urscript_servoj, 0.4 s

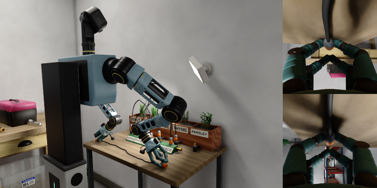R joints 41 41 -101 108 26 -108 75, 286 -278 827, 9 -67 -73, 99 14 0, 13, tips 18 -15 130, 19 15 131, -19 5 128, -19 -5 127. L joints 66 33 -125 96 61 -96 95, 298 317 828, -17 72 -67, -97 -23 0, 13, tips 19 13 129, 19 -17 130, -19 -5 128, -19 5 128. Torso joints 817. Base. Camera -537 -909 1305, 72 68 -11, 68 -73 -2
servoj([0.7144, 0.7155, -1.7570, 1.8900, 0.4608, -1.8864, 1.3164]) # right
rq_move(224) # right
set_thumb([0.018, -0.015, 0.130]) # right
set_index([0.019, 0.015, 0.131]) # right
set_middle([-0.019, 0.005, 0.128]) # right
set_ring([-0.019, -0.005, 0.127]) # right
servoj([1.1533, 0.5840, -2.1878, 1.6790, 1.0605, -1.6685, 1.6527]) # left
rq_move(224) # left
set_thumb([0.019, 0.013, 0.129]) # left
set_index([0.019, -0.017, 0.130]) # left
set_middle([-0.019, -0.005, 0.128]) # left
set_ring([-0.019, 0.005, 0.128]) # left
set_torso([0.817])
set_base([0.000, 0.000, 0.0000])

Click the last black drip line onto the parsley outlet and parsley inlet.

servoj([0.7452, 0.8757, -1.6971, 2.0551, 0.5089, -1.7826, 1.3561]) # right
rq_move(255) # right
set_thumb([0.018, 0.013, 0.114]) # right
set_index([0.019, -0.027, 0.100]) # right
set_middle([-0.019, -0.026, 0.104]) # right
set_ring([-0.019, 0.026, 0.103]) # right
servoj([1.2343, 0.7720, -2.1654, 1.9130, 0.9769, -1.5863, 1.7546]) # left
rq_move(255) # left
set_thumb([0.019, -0.012, 0.115]) # left
set_index([0.019, 0.022, 0.104]) # left
set_middle([-0.019, 0.028, 0.102]) # left
set_ring([-0.019, -0.028, 0.102]) # left
